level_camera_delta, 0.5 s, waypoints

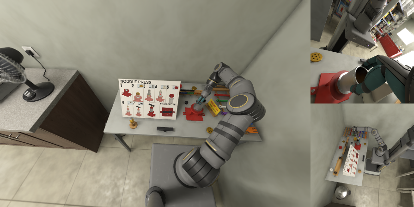R 314 554 423, 0 100 0, -73 0 -69, 48, tips 13 7 105, 18 68 106, 3 67 106. Base. Head 3 54. Camera 736, 0 81 59, 100 0 0

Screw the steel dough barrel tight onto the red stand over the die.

R500501500501572500482t501521497i499485498m500491497 B500500500 E499500
